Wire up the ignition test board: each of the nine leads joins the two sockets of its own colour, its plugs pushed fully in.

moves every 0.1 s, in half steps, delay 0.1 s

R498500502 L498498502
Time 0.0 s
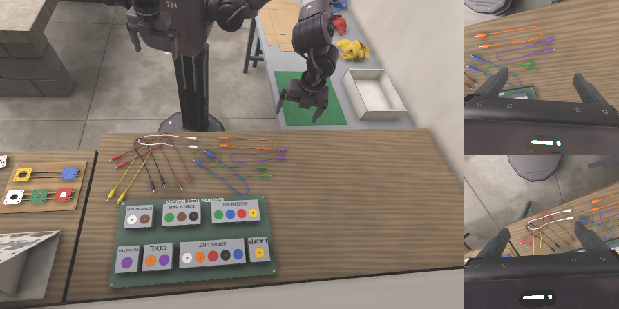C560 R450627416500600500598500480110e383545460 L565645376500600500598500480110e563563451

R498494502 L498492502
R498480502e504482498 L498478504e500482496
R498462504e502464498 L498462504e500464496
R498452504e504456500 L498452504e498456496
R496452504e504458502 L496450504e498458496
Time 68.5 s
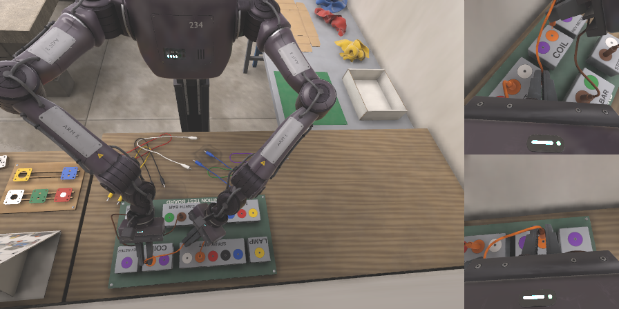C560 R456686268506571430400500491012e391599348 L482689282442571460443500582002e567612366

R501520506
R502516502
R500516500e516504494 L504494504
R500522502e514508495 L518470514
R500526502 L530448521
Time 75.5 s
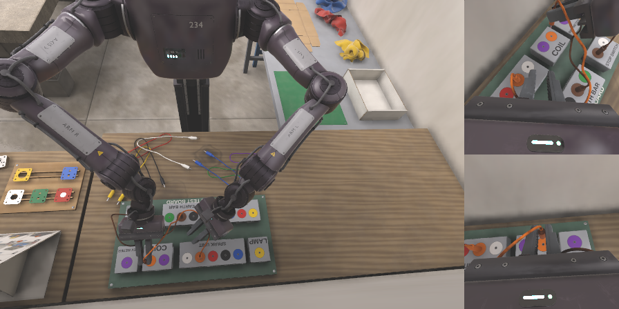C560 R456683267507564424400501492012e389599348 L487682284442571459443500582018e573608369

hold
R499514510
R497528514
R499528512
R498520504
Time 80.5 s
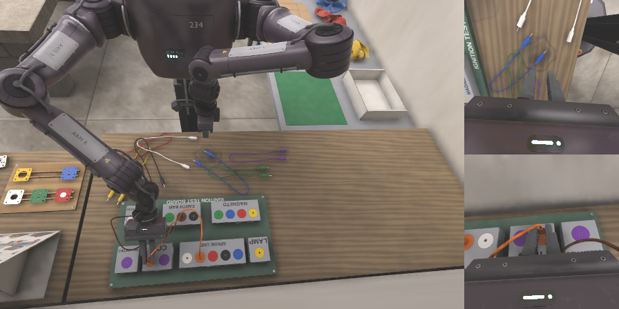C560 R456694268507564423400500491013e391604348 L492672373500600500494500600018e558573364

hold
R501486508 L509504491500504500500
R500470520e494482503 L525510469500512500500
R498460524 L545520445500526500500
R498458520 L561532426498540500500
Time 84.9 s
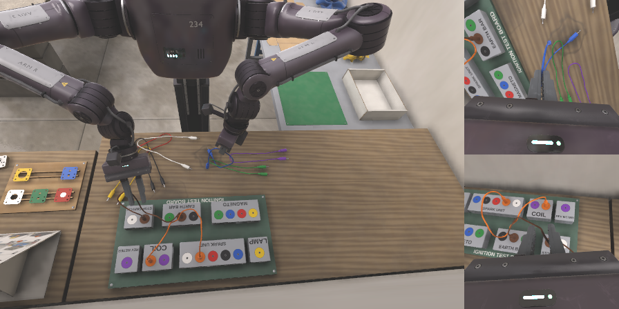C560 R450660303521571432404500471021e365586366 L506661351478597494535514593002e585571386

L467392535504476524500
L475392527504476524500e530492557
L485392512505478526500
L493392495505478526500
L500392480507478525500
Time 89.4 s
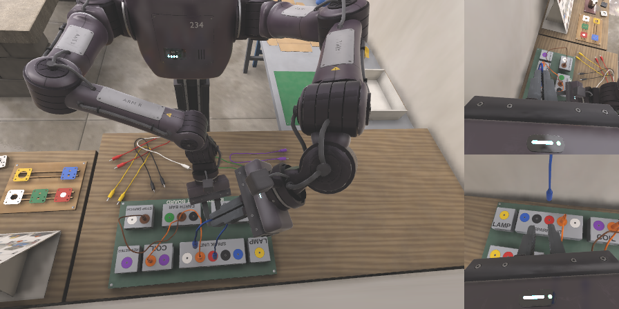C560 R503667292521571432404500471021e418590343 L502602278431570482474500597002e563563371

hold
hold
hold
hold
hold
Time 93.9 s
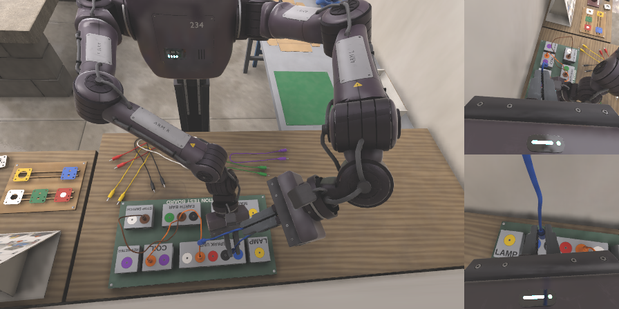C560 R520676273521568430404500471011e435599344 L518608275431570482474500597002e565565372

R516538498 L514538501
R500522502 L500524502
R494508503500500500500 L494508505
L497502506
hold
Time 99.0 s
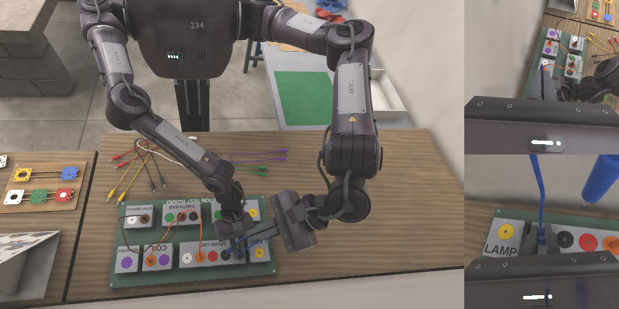C560 R524695274521569430404500471011e446612349 L522628276431570482474500597002e572574372

hold
R496502504502500500510
R496502504502500500509
hold
hold
hold
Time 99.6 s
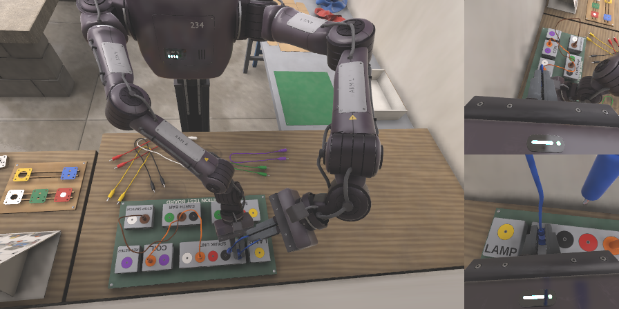C560 R524695274521569431404500471018e446612349 L522628276431570482474500597002e572574372

hold
R496494504
R493478513
R490460523
R485450532 L495500511
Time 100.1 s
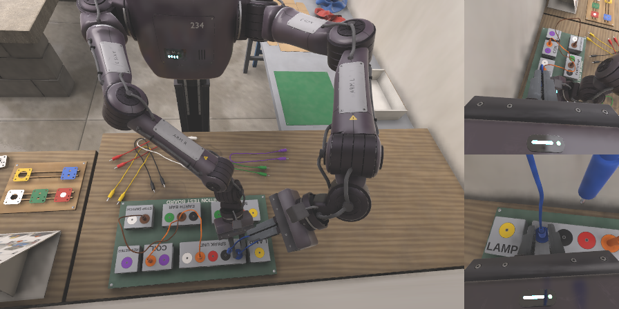C560 R523693275521569431404500471020e444611349 L522628276431570482474500597002e572574372

R478446538 L494504517
R464444560 L492504525
R450442583 L489506531
R441444596502500502500e438462486 L486508540
R440452600 L484512546
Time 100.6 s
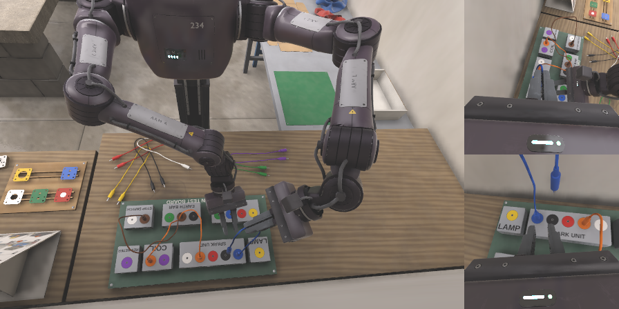C560 R514678291522569431404500471020e430600344 L520630282432571482474500597002e577575375

R440458600502500502500 L485514552
R441462598 L484516558
R450470583 L482516560
R462480562e492480501 L482516558
R477490534e502474502 L483516552
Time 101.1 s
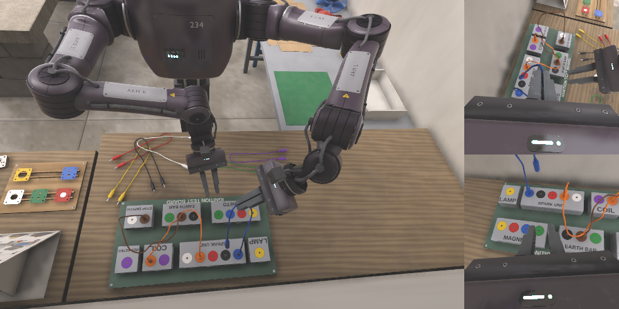C560 R500667316522570432405500470020e417595343 L516634296432570481474500597002e587578384

Re502488502 L485514548
L488510539
L489508531
L490504525
L492502519
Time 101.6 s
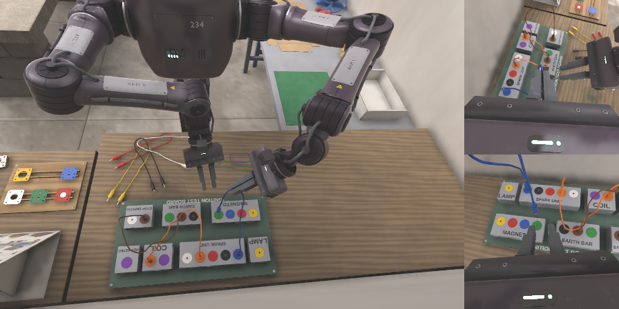C560 R498667318521570432404500470020e418591343 L513638307431570482474500597002e592580391

L495500511
L499500506
hold
hold
hold
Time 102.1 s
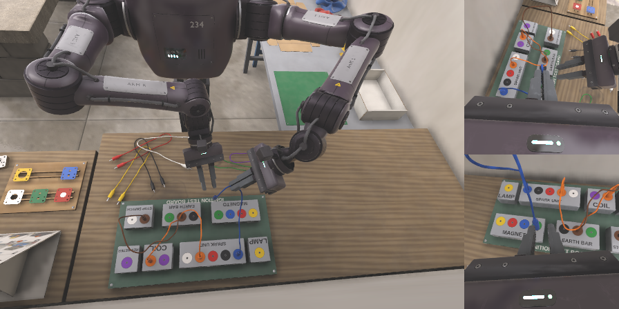C560 R498667318521570432404500470020e418591343 L513638309431570482474500597002e593581392

hold
R498500504
hold
hold
R498498502
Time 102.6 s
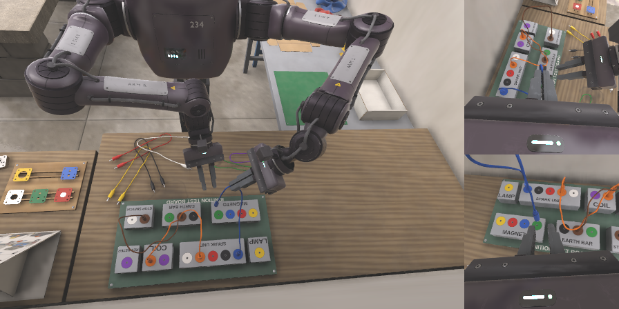C560 R498667319521570432404500470020e418591343 L513638309431570482474500597002e593581392

hold
hold
hold
hold
hold
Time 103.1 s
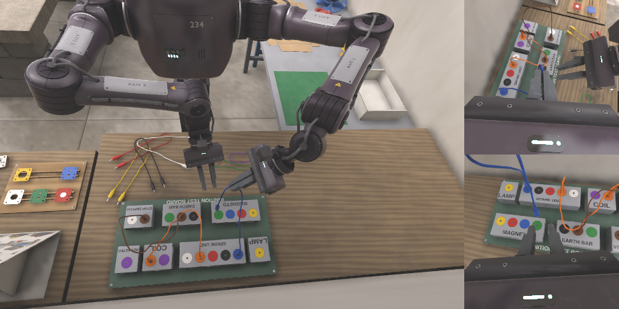C560 R498667319521570432404500470020e418591343 L513638309431570482474500597002e593581392

hold
hold
hold
hold
hold
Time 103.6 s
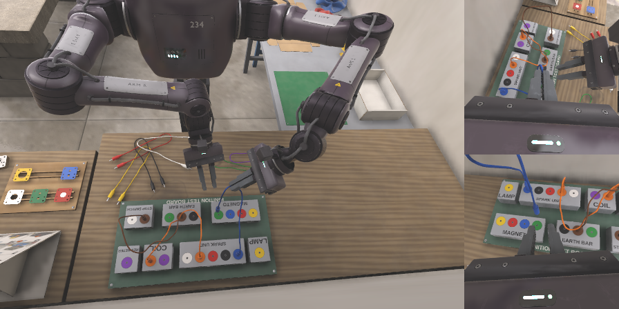C560 R498667319521570432404500470020e418591343 L513638309431570482474500597002e593581392

hold
hold
hold
hold
hold
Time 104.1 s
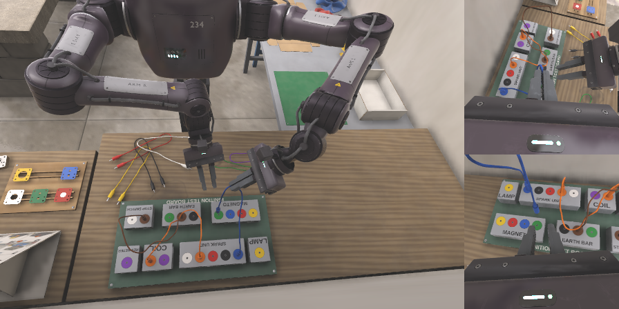C560 R498667319521570432404500470020e418591343 L513638309431570482474500597002e593581392

R510516483500500500516
R523534464498500498500
R527536447496500498500
R526528441496500498500
R520516454496500498500
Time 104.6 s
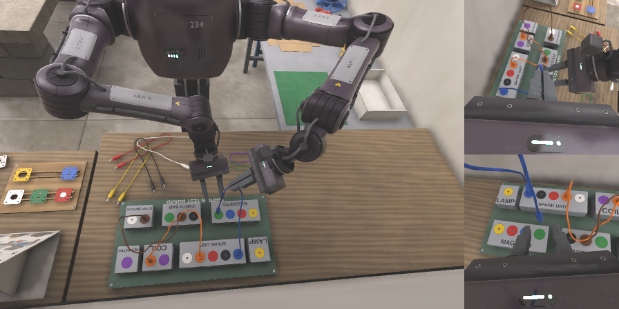C560 R503674309521569431404500471036e420595343 L513638308431570482474500597002e593581392

R511504473
R503498490
hold
hold
hold
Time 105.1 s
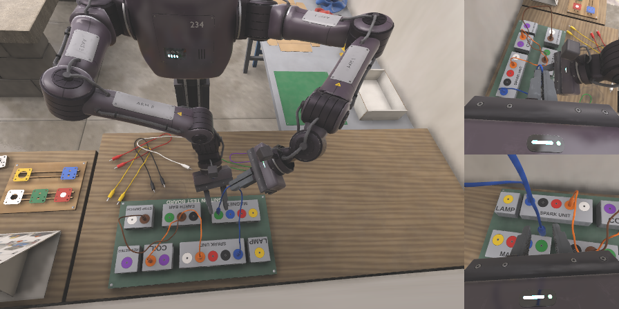C560 R506675304521568430404500471036e422596343 L513638309431570482474500597002e593581392

R498502496500500500464
R499504494
R500504498
hold
L496498502
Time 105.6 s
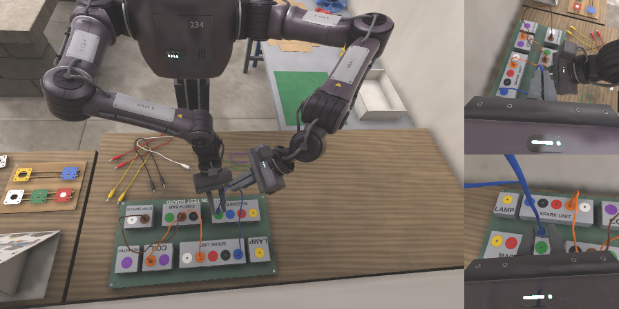C560 R506676302521568430404500471015e422596343 L513638308431570482474500597002e593581392

hold
hold
hold
R506498503 L519510492
R515498505 L540526482
R523498508502500500500 L552552477
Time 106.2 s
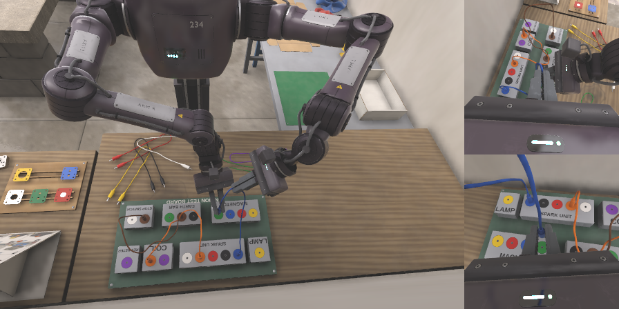C560 R507676303521568430404500471011e423596343 L516640307431571482474500597002e593581392

R525500510 L556574474
R523504508502500500500 L552588475
R523506508502500500500 L546592477
R519510506502500500500 L542594480
R517516506502500502500 L540596482
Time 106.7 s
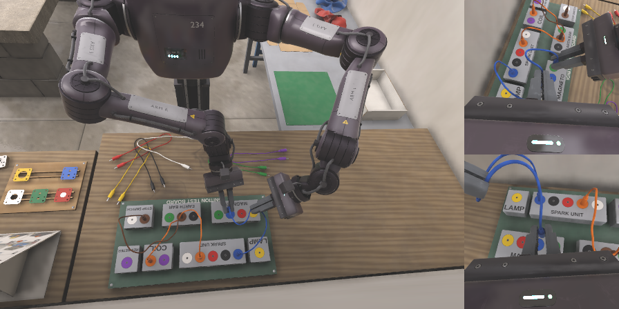C560 R514677304521570431404500471011e429599343 L530662300431570482475500597002e592588388

R513518507 L539598484
R507518505502500500500 L535596484
R502518502 L527580487
R498518502 L517558490
L508528497
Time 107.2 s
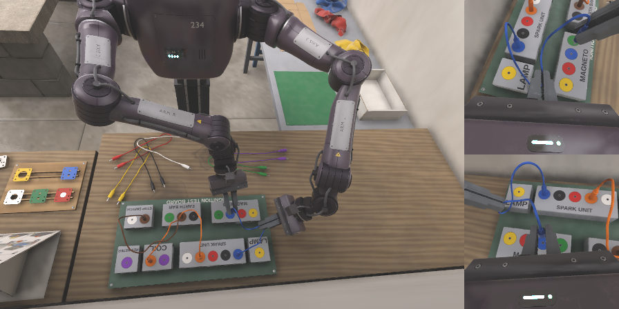C560 R517683305521571433404500471012e433602344 L540687295431570482475500597002e587599381

R498500504 L500506502
hold
hold
L498498502
hold
R496498500
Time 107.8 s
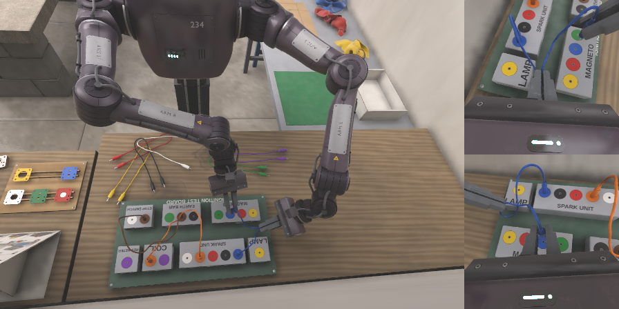C560 R517684305521571433404500471012e433602344 L541690295431570482474500597002e586601379

R496498498
hold
hold
hold
R497512510 L498498502500500500516
